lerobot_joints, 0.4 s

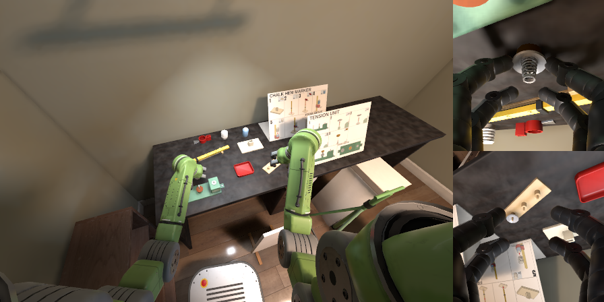R joints 17 -17 54 93 51 -135 -40, 502 -320 187, 38 -10 -92, 26 96 0, 44, tips 18 -30 147, 18 30 146, -18 30 146, -18 -30 146. L joints -13 1 27 74 27 -91 -62, 599 78 30, 43 -9 -90, 22 98 0, 30, tips 18 23 146, 18 -23 146, -18 -18 145, -18 19 145. Torso joints 729. Base. Head -8 50. Camera 109 -12 781, 64 -9 -77, -14 -99 0
{"right_j1.pos": 16.6, "right_j2.pos": -17.1, "right_j3.pos": 54.1, "right_j4.pos": 92.7, "right_j5.pos": 51.4, "right_j6.pos": -135.4, "right_j7.pos": -40.2, "right_grip.pos": 35, "right_thumb_x.pos": 18.4, "right_thumb_y.pos": -30.0, "right_thumb_z.pos": 146.5, "right_index_x.pos": 18.4, "right_index_y.pos": 30.1, "right_index_z.pos": 146.5, "right_middle_x.pos": -18.4, "right_middle_y.pos": 30.0, "right_middle_z.pos": 146.5, "right_ring_x.pos": -18.4, "right_ring_y.pos": -30.0, "right_ring_z.pos": 146.5, "left_j1.pos": -13.2, "left_j2.pos": 1.3, "left_j3.pos": 26.8, "left_j4.pos": 74.4, "left_j5.pos": 26.8, "left_j6.pos": -91.3, "left_j7.pos": -62.4, "left_grip.pos": 24, "left_thumb_x.pos": 18.4, "left_thumb_y.pos": 23.4, "left_thumb_z.pos": 146.2, "left_index_x.pos": 18.4, "left_index_y.pos": -22.8, "left_index_z.pos": 146.2, "left_middle_x.pos": -18.4, "left_middle_y.pos": -18.4, "left_middle_z.pos": 145.3, "left_ring_x.pos": -18.4, "left_ring_y.pos": 19.2, "left_ring_z.pos": 145.2, "t1.pos": 728.8, "forward.pos": 0.0, "left.pos": 0.0, "turn_left.pos": 0.0, "pan.pos": -8.0, "tilt.pos": 49.9}

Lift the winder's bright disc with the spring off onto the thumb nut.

{"right_j1.pos": 16.6, "right_j2.pos": -17.1, "right_j3.pos": 54.1, "right_j4.pos": 92.7, "right_j5.pos": 51.4, "right_j6.pos": -135.4, "right_j7.pos": -40.2, "right_grip.pos": 35, "right_thumb_x.pos": 18.4, "right_thumb_y.pos": -30.5, "right_thumb_z.pos": 146.5, "right_index_x.pos": 18.4, "right_index_y.pos": 29.7, "right_index_z.pos": 147.0, "right_middle_x.pos": -18.4, "right_middle_y.pos": 29.7, "right_middle_z.pos": 147.0, "right_ring_x.pos": -18.4, "right_ring_y.pos": -29.7, "right_ring_z.pos": 147.0, "left_j1.pos": -13.2, "left_j2.pos": 1.3, "left_j3.pos": 26.8, "left_j4.pos": 74.4, "left_j5.pos": 26.8, "left_j6.pos": -91.4, "left_j7.pos": -62.4, "left_grip.pos": 29, "left_thumb_x.pos": 18.4, "left_thumb_y.pos": 26.9, "left_thumb_z.pos": 146.4, "left_index_x.pos": 18.4, "left_index_y.pos": -26.2, "left_index_z.pos": 146.4, "left_middle_x.pos": -18.4, "left_middle_y.pos": -22.0, "left_middle_z.pos": 145.3, "left_ring_x.pos": -18.4, "left_ring_y.pos": 22.8, "left_ring_z.pos": 145.2, "t1.pos": 728.8, "forward.pos": -0.1, "left.pos": -0.1, "turn_left.pos": 0.0, "pan.pos": -8.0, "tilt.pos": 49.9}
